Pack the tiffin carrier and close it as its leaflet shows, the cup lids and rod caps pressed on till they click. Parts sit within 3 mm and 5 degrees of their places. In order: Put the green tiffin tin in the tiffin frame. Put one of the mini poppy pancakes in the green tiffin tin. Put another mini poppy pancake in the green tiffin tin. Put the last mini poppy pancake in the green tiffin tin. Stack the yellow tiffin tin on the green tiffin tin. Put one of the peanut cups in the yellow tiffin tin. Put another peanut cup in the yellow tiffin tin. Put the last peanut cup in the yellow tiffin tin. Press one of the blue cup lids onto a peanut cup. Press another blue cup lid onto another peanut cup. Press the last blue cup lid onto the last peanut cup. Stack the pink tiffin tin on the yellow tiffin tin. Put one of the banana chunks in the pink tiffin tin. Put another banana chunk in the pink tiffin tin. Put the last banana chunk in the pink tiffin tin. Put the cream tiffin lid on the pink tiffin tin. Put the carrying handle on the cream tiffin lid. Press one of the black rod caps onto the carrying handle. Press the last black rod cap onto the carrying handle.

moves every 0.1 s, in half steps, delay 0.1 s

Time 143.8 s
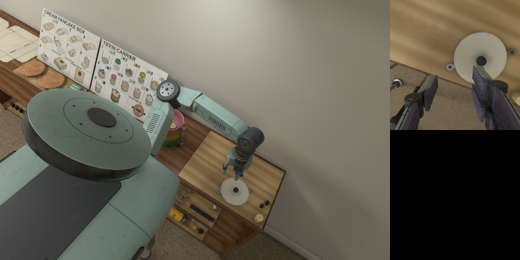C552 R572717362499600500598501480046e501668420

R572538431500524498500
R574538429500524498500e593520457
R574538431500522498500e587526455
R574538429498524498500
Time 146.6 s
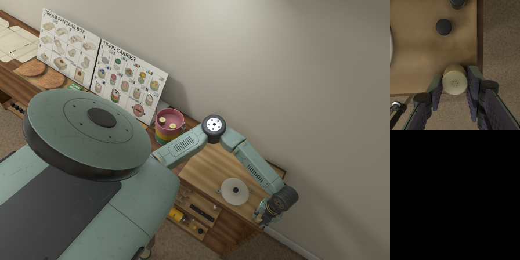C552 R608748328500600500582500443031e546684394

hold
hold
R498470502
R493440505
R480418522
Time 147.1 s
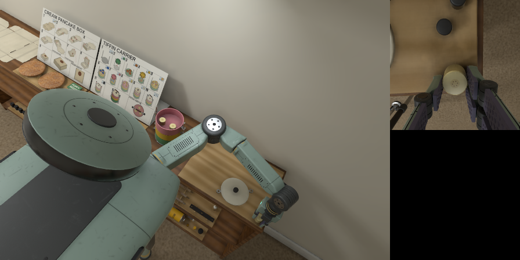C552 R608747328500600500582501443030e546683394

R464418538e460468534
R450426557e445470549
R441436568
R434446576
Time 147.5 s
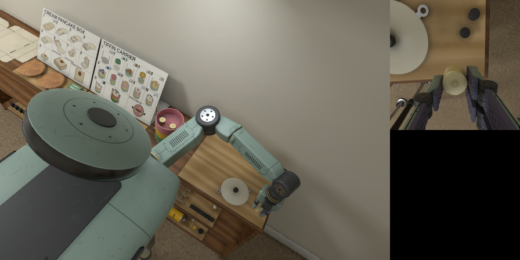C552 R601730335500600500582500443030e538676400

R432452573
R430456575
R429458579
R427462581e410500551
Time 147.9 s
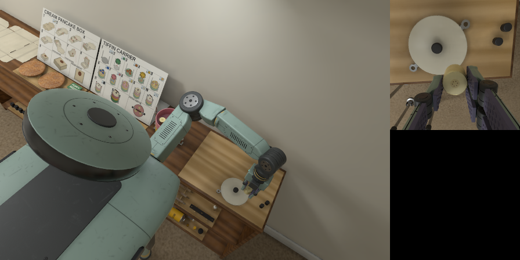C552 R587719350501600500582500443030e521671411

R427466581e409508547
R427472581500500502500
R425476585
R425482581
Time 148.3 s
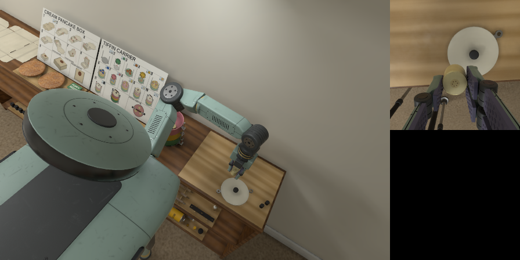C552 R572712367501600500582499443030e502671421

R425486583
R423488584e388500512
R425488585e387496504
R425486583e388492494
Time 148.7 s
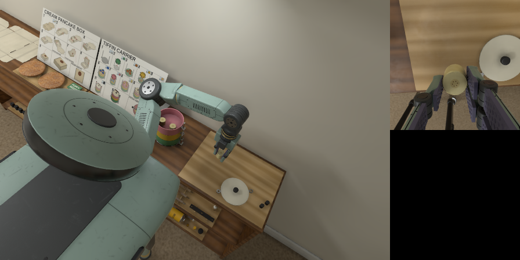C552 R556709384501600500582499443030e480673426

R425486583e393492487
R423486584e397500483
R425486583e400492474
R425488583e408498472
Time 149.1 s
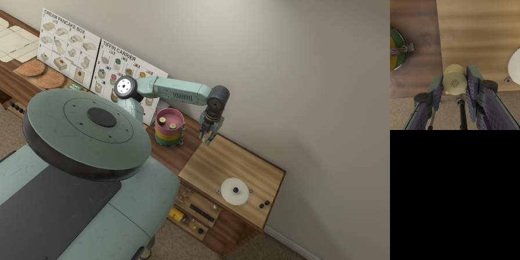C552 R541706401500600500582500443030e458672424

R427488583e417494469
R425488583e423494466
R425488583e433496467
R425490583e440488462
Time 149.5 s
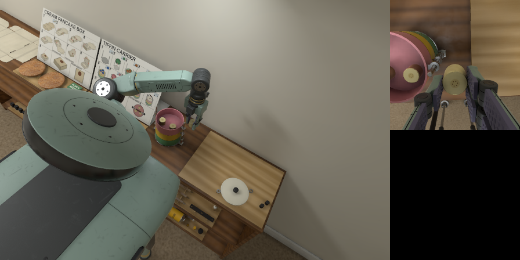C552 R525703418500600500582499443030e439672417

R427496581e447494466
R439518568e458514480
R450542555e464516482
R472550533e474500481
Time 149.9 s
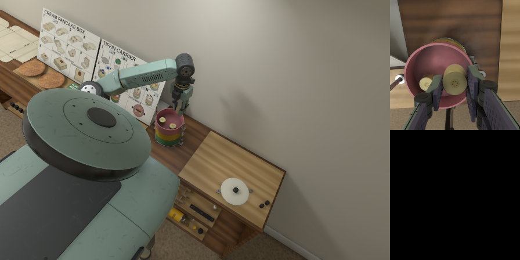C552 R510703434500600500582500443030e428672411

R486542515e483498486
R498524502e492502495
Re498502500
hold
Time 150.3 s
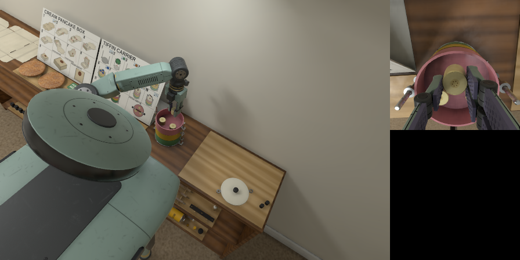C552 R506712439500600500582500443030e424673408

R500500500
R500504500
R502520500
R502538500
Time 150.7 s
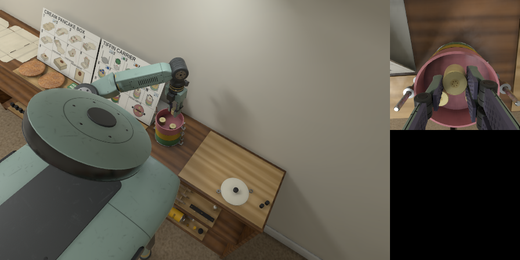C552 R506712439500600500582500443030e424673408

R502548500
R500548500
R500538500
R500526500
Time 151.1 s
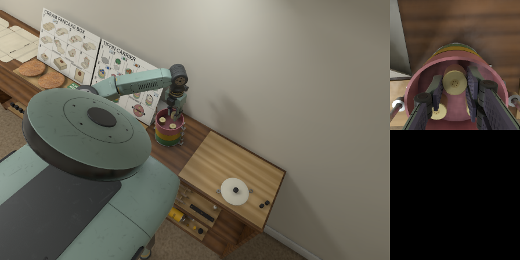C552 R506721439500600500582500443030e423677409

R500514500
R500506500500500500508
R500502500
hold
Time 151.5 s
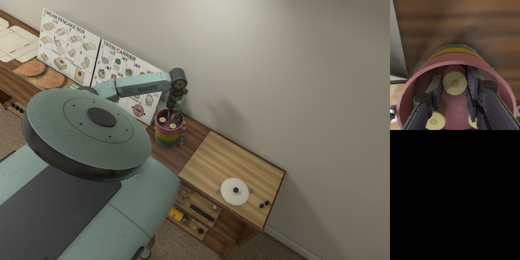C552 R506724439500600500582500443030e422679409

hold
hold
hold
R500472500
R500442500
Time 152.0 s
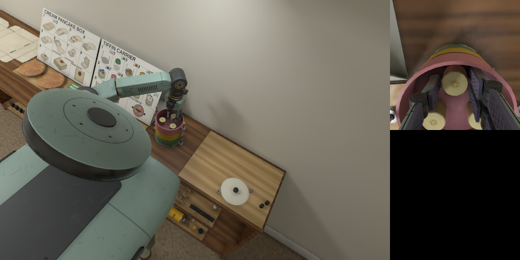C552 R506725439500600500582500443038e422679409

R504414496
R511406489500498500504
R531418469500492500500
R552442447500486500500
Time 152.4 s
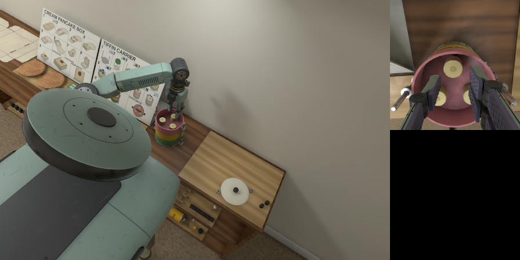C552 R507709438500600500582500443038e425671408

R570476431500482500500
R576502424500482500500e549470513
R576518424498482500500e555498530
R576520424498480500500e561504534
